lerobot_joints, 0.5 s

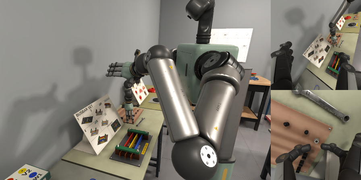R joints 79 65 -125 87 -45 -3 15, 423 -480 880, -1 0 -100, -14 99 0, 24, tips 0 -22 129, 23 103 129, 0 20 131, -23 102 129. L joints 42 49 -11 144 -69 0 163, 434 46 1381, 37 -85 -37, -88 -21 -42, 126, tips 0 76 145, 23 -74 147, 0 -74 147, -23 -74 147. Torso joints 928. Base. Camera 395 782 1548, -2 -95 -31, -100 2 1
{"right_j1.pos": 79.0, "right_j2.pos": 64.8, "right_j3.pos": -125.2, "right_j4.pos": 87.3, "right_j5.pos": -45.3, "right_j6.pos": -2.7, "right_j7.pos": 15.0, "right_grip.pos": 19, "right_thumb_x.pos": 0.0, "right_thumb_y.pos": -21.6, "right_thumb_z.pos": 128.7, "right_index_x.pos": 23.0, "right_index_y.pos": 102.6, "right_index_z.pos": 129.3, "right_middle_x.pos": 0.0, "right_middle_y.pos": 19.6, "right_middle_z.pos": 130.6, "right_ring_x.pos": -23.0, "right_ring_y.pos": 102.4, "right_ring_z.pos": 129.0, "left_j1.pos": 42.1, "left_j2.pos": 48.6, "left_j3.pos": -10.8, "left_j4.pos": 144.2, "left_j5.pos": -69.2, "left_j6.pos": 0.0, "left_j7.pos": 163.2, "left_grip.pos": 100, "left_thumb_x.pos": 0.0, "left_thumb_y.pos": 75.7, "left_thumb_z.pos": 144.9, "left_index_x.pos": 23.0, "left_index_y.pos": -74.1, "left_index_z.pos": 146.5, "left_middle_x.pos": 0.0, "left_middle_y.pos": -74.1, "left_middle_z.pos": 146.5, "left_ring_x.pos": -23.0, "left_ring_y.pos": -74.1, "left_ring_z.pos": 146.5, "t1.pos": 928.3, "forward.pos": 0.0, "left.pos": 0.0, "turn_left.pos": 0.0}

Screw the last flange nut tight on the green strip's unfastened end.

{"right_j1.pos": 78.9, "right_j2.pos": 64.7, "right_j3.pos": -125.1, "right_j4.pos": 87.5, "right_j5.pos": -45.3, "right_j6.pos": -2.9, "right_j7.pos": 15.2, "right_grip.pos": 19, "right_thumb_x.pos": 0.0, "right_thumb_y.pos": -21.8, "right_thumb_z.pos": 128.7, "right_index_x.pos": 23.0, "right_index_y.pos": 101.6, "right_index_z.pos": 129.7, "right_middle_x.pos": 0.0, "right_middle_y.pos": 19.5, "right_middle_z.pos": 130.7, "right_ring_x.pos": -23.0, "right_ring_y.pos": 102.5, "right_ring_z.pos": 128.9, "left_j1.pos": 42.1, "left_j2.pos": 48.6, "left_j3.pos": -10.8, "left_j4.pos": 144.2, "left_j5.pos": -69.2, "left_j6.pos": 0.0, "left_j7.pos": 163.2, "left_grip.pos": 100, "left_thumb_x.pos": 0.0, "left_thumb_y.pos": 75.8, "left_thumb_z.pos": 144.9, "left_index_x.pos": 23.0, "left_index_y.pos": -74.1, "left_index_z.pos": 146.5, "left_middle_x.pos": 0.0, "left_middle_y.pos": -74.1, "left_middle_z.pos": 146.5, "left_ring_x.pos": -23.0, "left_ring_y.pos": -74.1, "left_ring_z.pos": 146.5, "t1.pos": 928.3, "forward.pos": 0.1, "left.pos": -0.1, "turn_left.pos": 0.0}
